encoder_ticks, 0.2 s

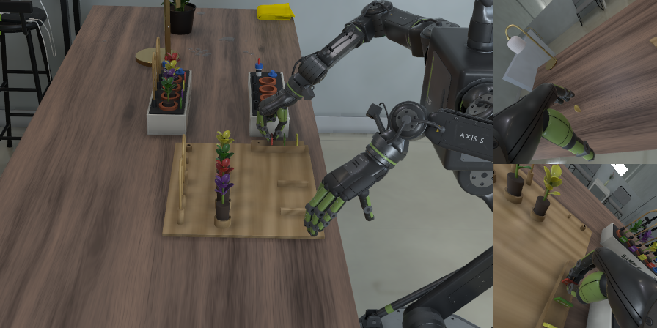R joints 73 74 -94 119 41 -53 63, 451 -310 53, 0 -1 -100, 100 0 0, 0, tips 15 38 124, 23 53 125, 7 53 125, -10 40 59, -21 40 54. L joints 46 107 -34 128 80 -66 48, 368 422 258, 0 0 -100, -96 -26 0, 96, tips 15 12 123, 21 -106 124, 4 -106 125, -13 -107 122, -28 -104 102. Torso joints 357. Base. Camera 576 1563 1008, -3 -87 -49, -100 1 3
2876,2884,978,3403,2518,1440,2767,0,15,38,124,23,53,125,7,53,125,-10,40,59,-21,40,54,2572,3262,1658,3503,2963,1296,2592,96,15,12,123,21,-106,124,4,-106,125,-13,-107,122,-28,-104,102,357,0,0,2048

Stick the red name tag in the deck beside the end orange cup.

2883,2887,983,3408,2531,1432,2760,0,16,48,120,22,46,123,6,47,123,-10,41,56,-21,41,52,2572,3262,1658,3503,2963,1296,2592,96,15,12,123,21,-106,124,4,-106,125,-13,-107,122,-28,-104,102,357,0,0,2048
